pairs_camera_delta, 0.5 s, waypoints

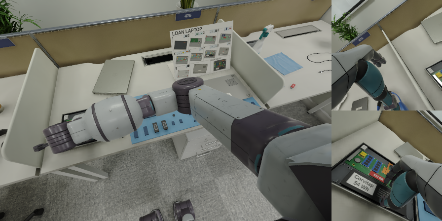R -375 108 675, 0 52 85, -26 -82 51, 39, tips 22 28 153, 30 88 154, 6 87 155. L -707 -10 494, 0 53 85, 29 81 -51, 119, tips 21 13 152, 30 -130 154, 6 -130 154. Base. Head -17 58. Camera 1434, 0 -53 -85

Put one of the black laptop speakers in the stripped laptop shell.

R: position x=+19 y=-3 z=+1 rotation rx=-0.1 ry=+0.0 rz=+0.0 grip=-1 thumb thumb_x=+0 thumb_y=+1 thumb_z=+0 index index_x=+0 index_y=+0 index_z=+0 middle middle_x=+0 middle_y=+0 middle_z=+0 | L: position x=+1 y=+0 z=+0 rotation rx=+0.0 ry=-0.1 rz=+0.0 | base forward=+0 left=-1 turn_left=+0.0 | head pan=+0.7 tilt=+0.0
